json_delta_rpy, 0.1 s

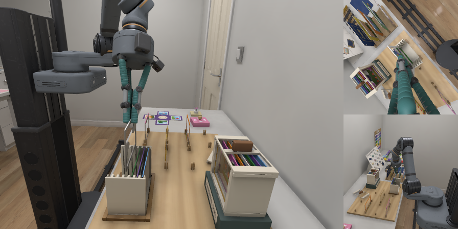R 388 -420 240, 0 -45 -89, -100 1 -1, 6. Base. Camera 472 -834 398, 3 94 -33, 100 -2 4

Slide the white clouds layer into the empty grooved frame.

{"arm": {"position": {"x": -0.6, "y": 0.0, "z": -6.8}, "rotation": {"roll": 0.1, "pitch": -0.4, "yaw": 0.0}, "grip": 0.00}}
